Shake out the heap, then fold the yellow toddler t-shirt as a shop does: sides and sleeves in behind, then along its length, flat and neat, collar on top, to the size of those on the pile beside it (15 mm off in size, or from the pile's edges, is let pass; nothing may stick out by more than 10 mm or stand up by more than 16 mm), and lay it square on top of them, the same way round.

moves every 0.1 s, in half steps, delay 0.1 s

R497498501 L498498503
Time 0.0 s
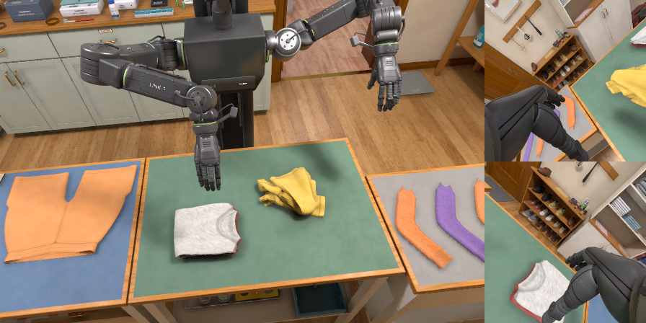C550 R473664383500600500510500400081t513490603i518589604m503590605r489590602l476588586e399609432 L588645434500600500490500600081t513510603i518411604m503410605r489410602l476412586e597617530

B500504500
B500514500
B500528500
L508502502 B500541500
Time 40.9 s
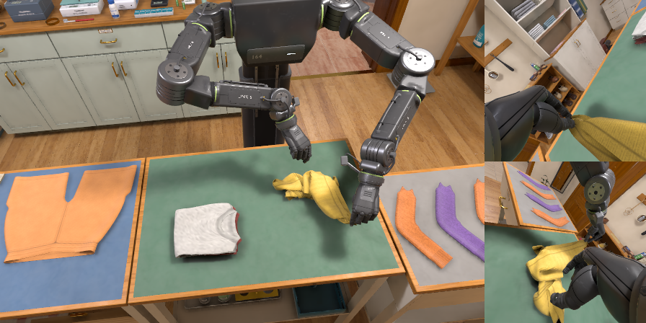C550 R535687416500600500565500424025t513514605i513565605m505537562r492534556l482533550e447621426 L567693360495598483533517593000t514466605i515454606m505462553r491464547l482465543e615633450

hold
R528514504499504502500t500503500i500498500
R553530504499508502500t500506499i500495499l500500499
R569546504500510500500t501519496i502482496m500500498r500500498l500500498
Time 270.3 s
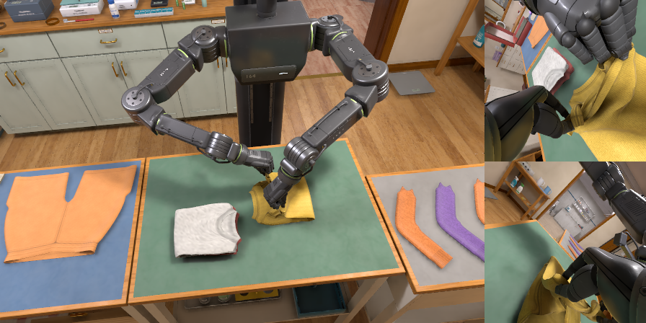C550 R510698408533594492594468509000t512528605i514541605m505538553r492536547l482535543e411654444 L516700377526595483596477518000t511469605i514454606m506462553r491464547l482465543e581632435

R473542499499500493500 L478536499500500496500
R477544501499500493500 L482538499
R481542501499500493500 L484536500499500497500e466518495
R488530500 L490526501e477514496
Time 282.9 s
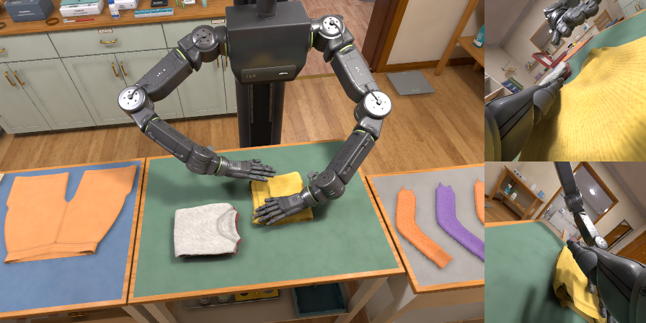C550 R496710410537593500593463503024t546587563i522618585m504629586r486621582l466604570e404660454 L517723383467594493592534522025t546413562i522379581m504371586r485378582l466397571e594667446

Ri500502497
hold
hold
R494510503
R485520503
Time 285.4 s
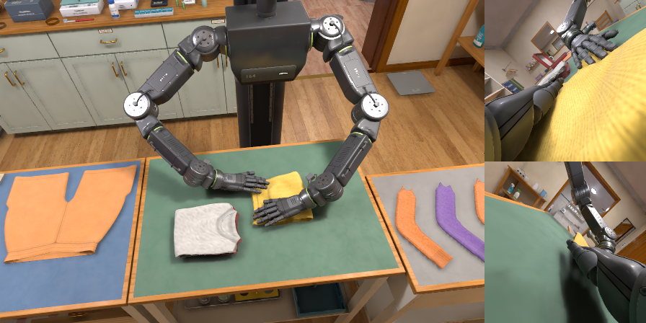C550 R491726410538593502593462503024t546587563i522618584m504629585r486622582l466604570e405667456 L517725382466594492591535522025t546413562i522379581m504371586r485378582l466397571e593669447

R501510503i501503496 L501512503498500499500
R501512503i500500498r499499501 L499510502
R502510501i500501498m500498502r499499501 L500508500
Ri500501497 Li500501501
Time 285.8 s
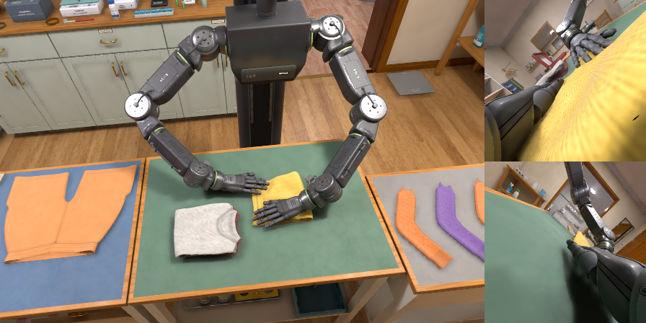C550 R491728410538592501592462502025t546587563i522619583m504631583r485623580l466604570e406668456 L517727383466594492591535522025t546413562i522379580m504371585r485378582l466397571e592670447

Ri500501497m500496504r499498503
Ri500501496m500496505r499497503
Ri500501495 Li500501502
Ri500502494m500495506r499497503
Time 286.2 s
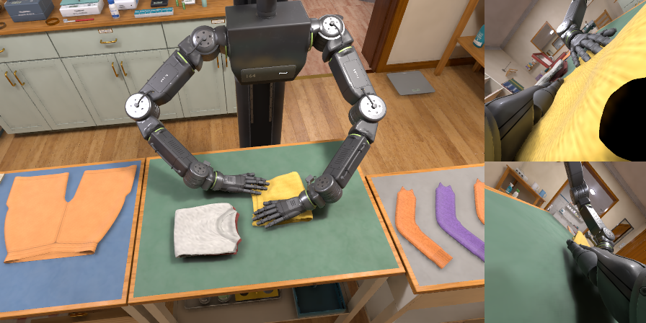C550 R491728410539592501592461502026t546587563i523621581m504631583r485623580l466604570e406669456 L517728382466594492591535522026t546413562i523379580m504371585r485378582l466397571e592671447

Rm500495506r499497504 Li500502502m500501501
Ri500502499m500494507 Lt501500500
Ri500499504r499496504 L501502503m500501502
Ri500498505m500494507r499496504
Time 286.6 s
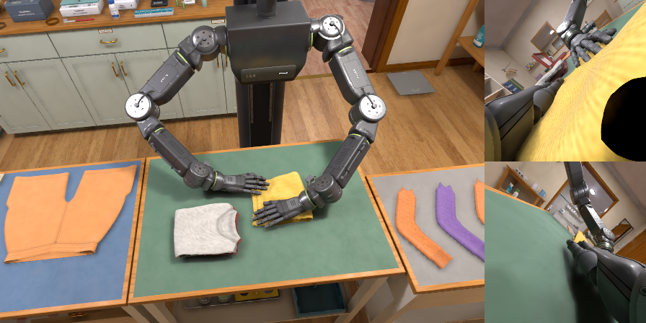C550 R491728410539592501592461502027t546587563i523623576m504631583r485623581l466604570e406669456 L517728382466594492591535522025t547413563i523379581m504371585r485378582l466397571e592671447

Rm500493507r499496504
Rm500493508 Lt499500500m500501500
Li499502502m500501500
R499506502i500499501m500493508r499496504 L502500501501500498500m500501501
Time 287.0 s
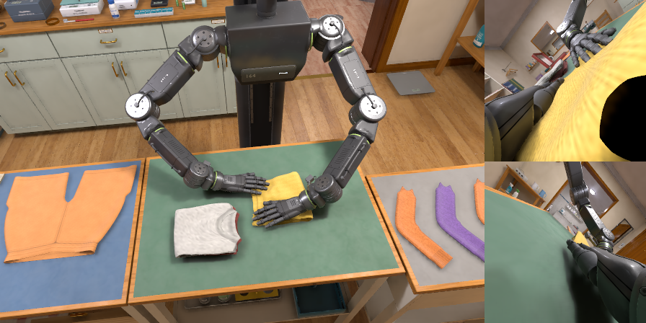C550 R491728410539592501592461503026t546587563i523621580m504630584r485622581l466604570e406669456 L517728383466594491591535522025t547413563i523379581m504371585r485378581l466397571e592671447

Rr499496505 Lm500502502
Ri500499501m500492508 L502502501
Lm500502502r500501501
R502508501501500507500 L502506501
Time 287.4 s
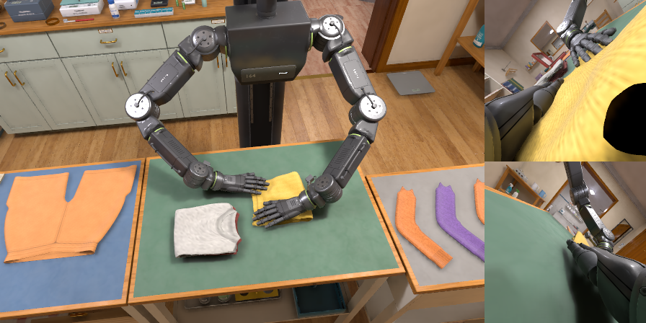C550 R491728410539592501592461502026t546587563i523621581m504630585r485622582l466604570e406669456 L517728383467594492591534522025t546413562i522379581m504371585r485378581l466397571e592671447

Ri500499501m500492508 L502506501i500502503
L502508501501498498500m500502503
Rm500491509r500495504
Lt500500499
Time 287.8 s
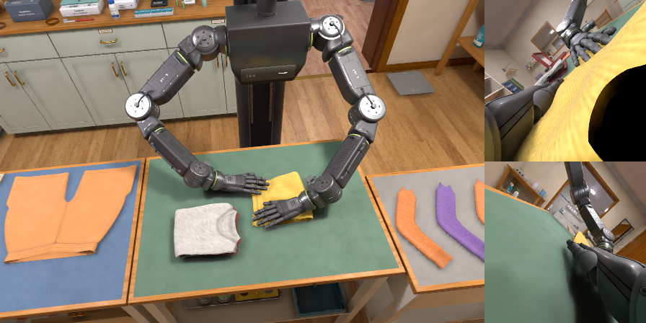C550 R491728410539592500592461503026t546587563i523620581m504630584r485622582l466604570e406669456 L517728383466594492591535522026t546413562i523379580m504370584r485378582l466397571e592671447

R499510502i499499501m500491509
Rr500496505 Li499504504
Rm500490510 Lt498499500m500504504
hold
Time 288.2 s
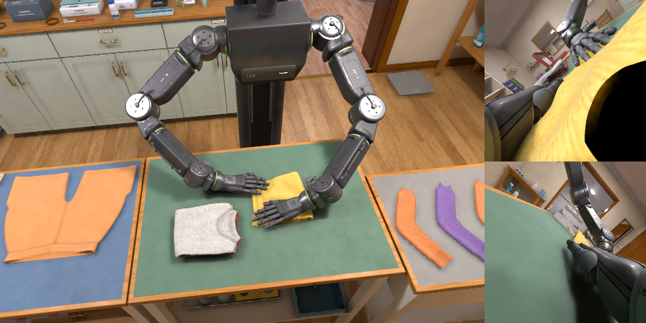C550 R491728410539592501592461503026t546587563i522620581m503630584r485622581l466604570e406669456 L517728383466594492591535522026t546413562i523379580m504370585r485378582l466397571e592671447

R499496502501500507500 L500492500t497499500
R499474502i500500501m500489511r500495506 L500468500t497499500i499504504m499504504e511468488
R500452500502500508500 L500444500500502496500e518454485
R500438500501500510500m501492508 L499430502501502494500t501500501m500501502
